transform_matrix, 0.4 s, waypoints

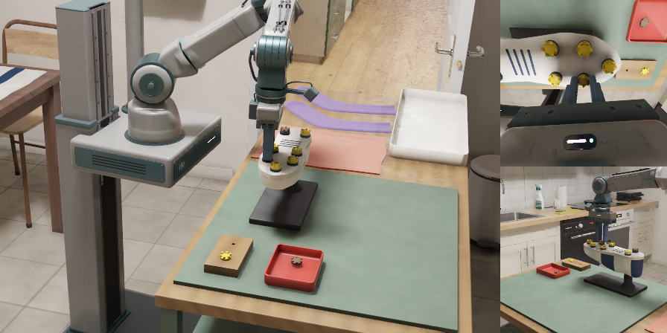R 473 -263 1065, 0 0 -100, 21 -98 0, 21. Base. Camera 940 -1707 1712, -30 86 -41, 94 35 4
matrix: 0.977 0.214 0.003 0.473 0.214 -0.977 0.000 -0.263 0.003 0.001 -1.000 1.065; gripper: 0.021
base: 0.000 0.000 0.000

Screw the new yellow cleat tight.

matrix: 0.744 -0.668 0.002 0.472 -0.668 -0.744 -0.003 -0.262 0.004 0.001 -1.000 1.065; gripper: 0.000
